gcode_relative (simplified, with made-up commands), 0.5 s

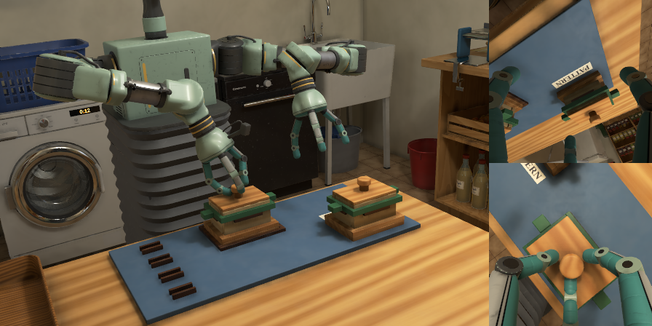R 469 14 130, 27 33 -90, 40 -89 -21, 36, tips 0 -26 146, 23 13 146, -23 13 146. L 437 279 162, 40 3 -91, 0 100 4, 138, tips 0 76 147, 67 -39 147, -67 -39 147. Base. Camera 1539 -467 622, -85 40 -35, 45 89 -8

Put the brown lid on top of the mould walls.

T1 G91 G1 X-20.5 Y-67.6 Z54.1 A-3.2 B-2.7 C-1.0 S103.7
T1 M100 (thumb) 0.0 -25.9 0.5
T1 M100 (index) 21.2 12.8 0.3
T1 M100 (middle) -21.4 11.6 0.4
T2 G91 G1 X0.0 Y0.0 Z0.0 A0.0 B0.0 C0.0 S138.1
